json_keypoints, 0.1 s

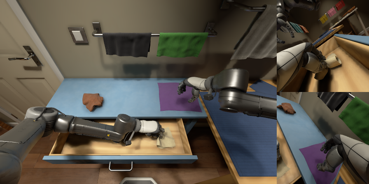R 530 -245 953, 7 4 -100, 86 50 8, 47, tips 13 19 134, 25 82 135, 6 83 135, -11 83 131. L 403 -115 752, 2 -45 -89, -3 89 -45, 0, tips 18 -49 132, 26 -62 137, 6 -60 136, -11 -53 132. Base. Head 0 47. Camera 134 -2 1412, 68 0 -73, 0 -100 0
{"right": {"points": [520.8, -250.5, 1072.3, 500.6, -262.1, 949.9, 558.6, -228.7, 955.6], "thumb": [13.4, 19.2, 134.1], "index": [24.8, 82.3, 135.5], "middle": [6.3, 82.7, 135.4], "ring": [-11.3, 82.8, 131.1]}, "left": {"points": [400.8, -60.8, 859.3, 402.6, -106.2, 747.8, 403.3, -124.0, 756.9], "thumb": [18.4, -48.9, 132.2], "index": [25.8, -61.7, 136.7], "middle": [5.8, -59.9, 135.9], "ring": [-11.1, -52.6, 131.5]}, "base": [0.0, 0.0, 0.000], "head": [-0.001, 0.820]}

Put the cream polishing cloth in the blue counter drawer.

{"right": {"points": [520.9, -250.5, 1072.1, 500.9, -262.1, 949.7, 558.6, -228.8, 955.4], "thumb": [13.7, 19.5, 134.1], "index": [24.8, 81.5, 135.0], "middle": [6.3, 82.1, 135.3], "ring": [-11.3, 82.2, 131.2]}, "left": {"points": [401.7, -55.2, 851.3, 403.5, -98.6, 739.0, 404.1, -116.5, 747.7], "thumb": [21.4, -78.9, 115.2], "index": [20.7, -37.0, 125.2], "middle": [5.6, -47.5, 129.6], "ring": [-11.1, -52.5, 131.5]}, "base": [0.0, 0.1, 0.000], "head": [-0.003, 0.821]}
